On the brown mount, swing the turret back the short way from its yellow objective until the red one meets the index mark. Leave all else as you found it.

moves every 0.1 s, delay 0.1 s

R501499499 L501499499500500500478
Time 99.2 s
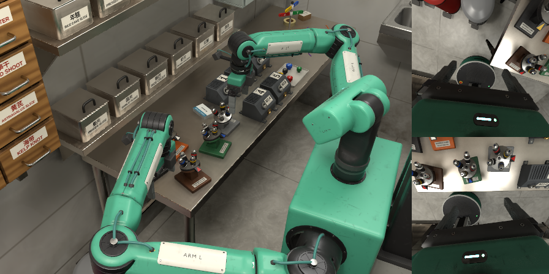C541 R534731560500600500543500590110e620690591 L474743480500600500542500591110e459700388

L503496509499498499500
L507492524496494497500
R500499499 L511491536493492496500
L513492543492490496500
L513495545493489495500e518490558
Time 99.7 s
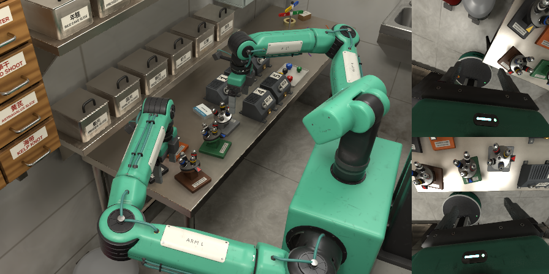C541 R534731560500600500543500590110e620690591 L477740492505600492533506594088e461698401

L513498545493490495500e523484556
L513501545493490496500e527490558
L513505545493489496500e530502559
L512509542493490495500
L511511536494492496500
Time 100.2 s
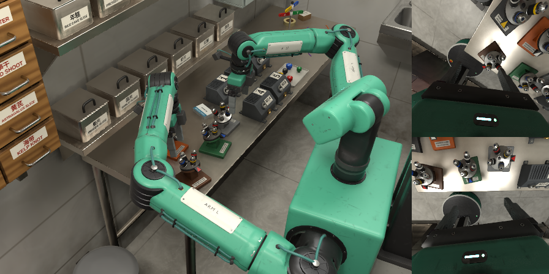C541 R534731560500600500543500590110e620690591 L485741518518596479515519597088e475694433

L508510526496494498500
L505506514498496499500
L502502506
hold
hold
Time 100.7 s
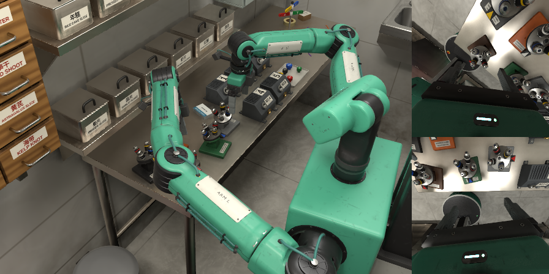C541 R534731560500600500543500590110e620690591 L488745528523594475508524597088e487699449

L501500499
hold
hold
L501498498
L501498497
hold
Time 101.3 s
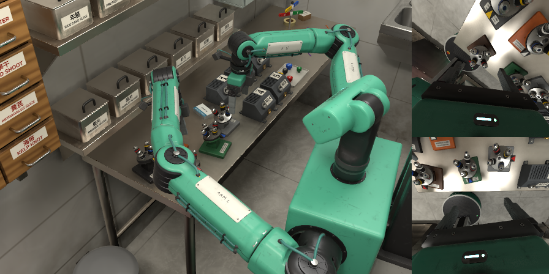C541 R534731560500600500543500590110e620690591 L488745528523594475508524597088e487699449

hold
L501501498
L504512495500499499500
L506524491
L507532489499500499500e492516493
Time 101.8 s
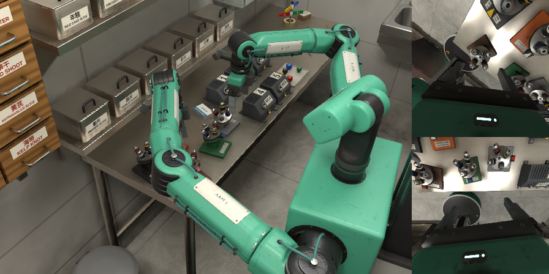C541 R534731560500600500543500590110e620690591 L489749527524594475507524597088e485700448

L510536488
L510532490
L508524492
L505515494
L502508496
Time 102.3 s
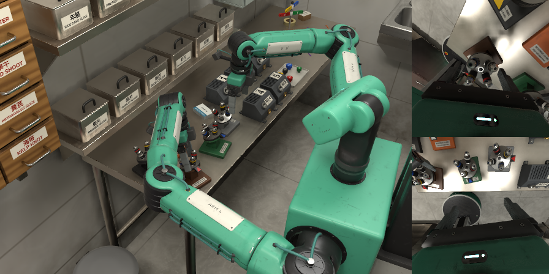C541 R534731560500600500543500590110e620690591 L494766522525593474507525597088e480709443

L501503498
hold
L501499499501500500476
hold
hold
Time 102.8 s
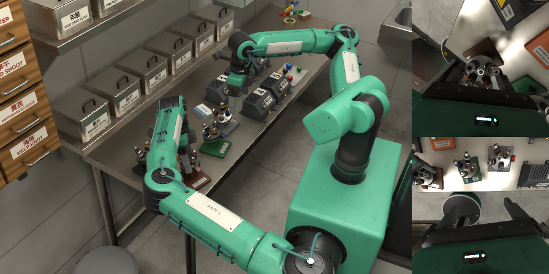C541 R534731560500600500543500590110e620690591 L494767522525594475507524597069e479711442

L501499498
hold
L501499498500500500493
L501499498500500500504
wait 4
L501499498504514496500
L501499498508530492500e501503501
L501499498511540489500
L501499498512546488500
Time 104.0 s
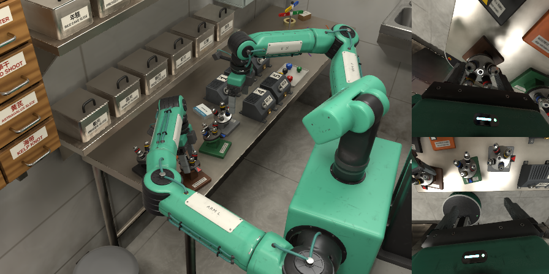C541 R534731560500600500543500590110e620690591 L494767522525594475537515592069e479712442

L501499499513549487500e502508502
L501499499514550486500
L501499499513546487500
L501499499512541488500e501505502
Re499501500 L502499499509530491500
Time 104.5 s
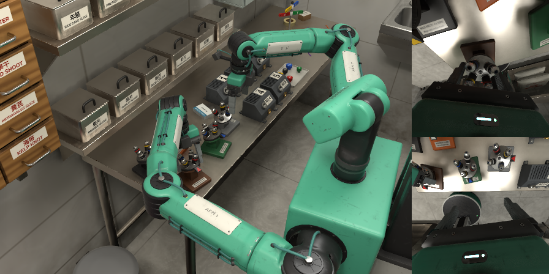C541 R534731560500600500543500590110e620690591 L493767522524594474593485533069e479715442

L502499499506518494500e500502500
L502499499503509496500
L502499499501504498500
R501499499
hold
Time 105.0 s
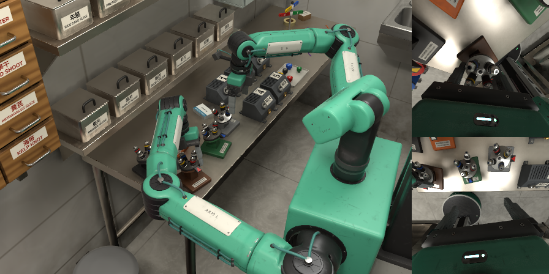C541 R534731560500600500543500590110e620690591 L493767522524594475597475499069e479715442

hold
hold
L502499499500500499519
hold
L501499499500499499500
hold
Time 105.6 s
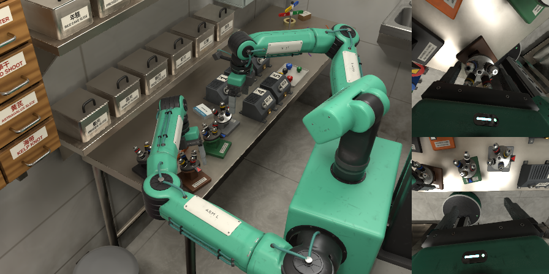C541 R534731560500600500543500590110e620690591 L494767522524594474597475498088e479715442

L498492500
L496480504
L493468507500500500522
L491459509e513472514
L492455505e511464510
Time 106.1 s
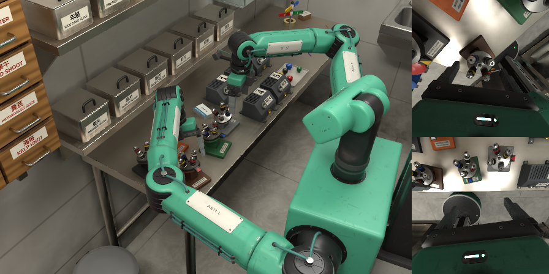C541 R534731560500600500543500590110e620690591 L491755525525593474596474499110e482707446

L497455497e505469501
L502464491e500474494
L505478488e497480491
L504489490
L502496494
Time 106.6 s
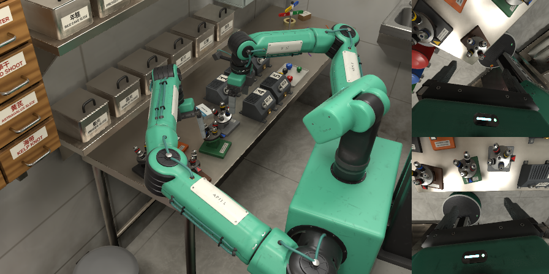C541 R534731560500600500543500590110e620690591 L491739522525594475597474499110e482695443

hold
L501499499
hold
hold
hold
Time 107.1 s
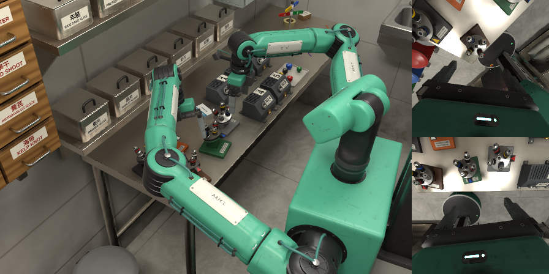C541 R534731560500600500543500590110e620690591 L491739522525593474597474499110e482694442

hold
hold
hold
hold
hold
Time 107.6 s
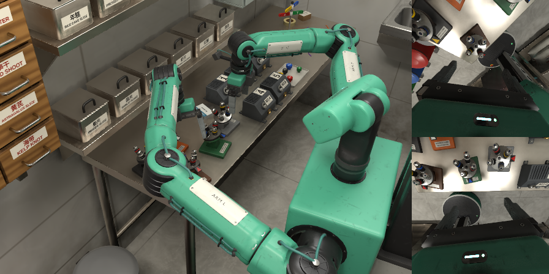C541 R534731560500600500543500590110e620690591 L491739522525593474597474499110e482694442

done
